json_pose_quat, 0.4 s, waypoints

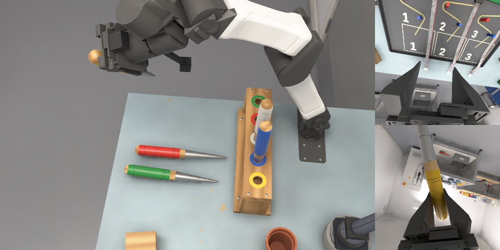R 530 -202 1156, 84 -8 -54, -19 89 -42, 27. L 399 297 926, 6 2 -100, 0 100 2, 75. Camera 320 307 1795, 7 -51 -86, -99 -10 -2
{"right": {"position": [0.530, -0.202, 1.156], "rotation": [0.458, -0.187, 0.857, -0.147], "gripper": 0.027}, "left": {"position": [0.399, 0.297, 0.926], "rotation": [0.029, 0.000, 1.000, 0.012], "gripper": 0.075}}

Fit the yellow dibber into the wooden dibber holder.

{"right": {"position": [0.440, -0.121, 1.223], "rotation": [0.559, -0.190, 0.799, -0.112], "gripper": 0.017}}
